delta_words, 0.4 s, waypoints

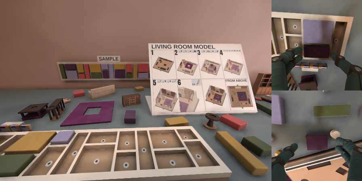R 639 161 301, 1 100 -1, 24 1 97, 95, tips 0 -57 145, 12 56 147, -12 55 146. L -418 172 185, 0 100 0, -100 0 -5, 72, tips 0 45 146, 12 -44 147, -12 -44 147. Base. Camera 229, 0 33 94, 100 0 0

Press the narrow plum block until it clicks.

R right 0 close 1t500500500i500500500m500500500 L down 3 close 21t500489500i500511500m500511500 B500500500
